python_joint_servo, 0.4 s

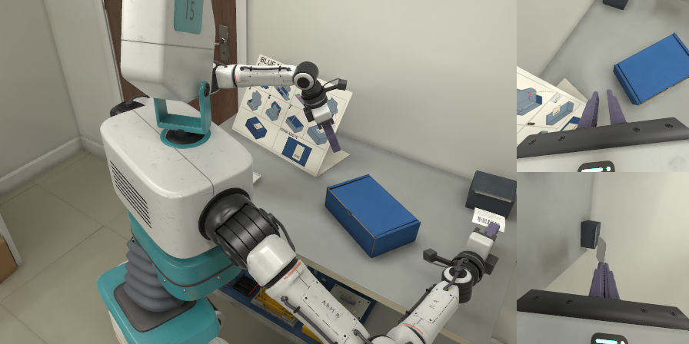R joints 22 57 -27 83 -43 4 12, 680 -419 140, 97 21 -10, 10 4 99, 0. L joints 87 26 -79 83 77 -77 24, 609 69 159, 35 -23 -91, -54 -84 0, 20. Torso joints 313. Base. Camera -292 -707 951, 49 62 -61, 79 -61 1
right.servo_j([0.384, 1.003, -0.475, 1.448, -0.743, 0.072, 0.203])
right.gripper.move(0.000)
left.servo_j([1.525, 0.459, -1.384, 1.442, 1.342, -1.335, 0.413])
left.gripper.move(0.020)
torso.move(0.313)
base.move(0.000, 0.000, 0.000)

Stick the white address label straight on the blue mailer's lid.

right.servo_j([0.574, 0.939, -0.667, 1.381, -0.761, 0.081, 0.218])
left.servo_j([1.524, 0.466, -1.384, 1.449, 1.339, -1.337, 0.422])
base.move(0.000, 0.000, -0.066)
